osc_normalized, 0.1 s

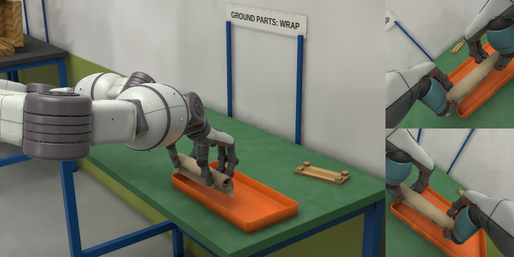R 703 -508 880, 3 0 -100, 100 0 3, 20, tips 24 35 153, 34 77 155, 7 74 155. L 725 -349 877, 3 0 -100, -96 28 -3, 22, tips 26 -30 154, 34 -74 156, 13 -71 155. Base. Camera -252 -1573 1536, 60 73 -34, 76 -65 -4

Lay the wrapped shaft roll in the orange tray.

[0.022, -0.122, -0.003, 0.001, 0.003, 0.004, 0.91, 0.000, 0.000, 0.000, 0.000, 0.000, 0.000, 0.000, 0.000, 0.000, 0.018, -0.122, -0.004, 0.001, 0.004, 0.012, 0.88, 0.000, 0.000, 0.000, 0.000, 0.000, 0.000, 0.000, 0.000, 0.000, 0.000, 0.000, 0.000]
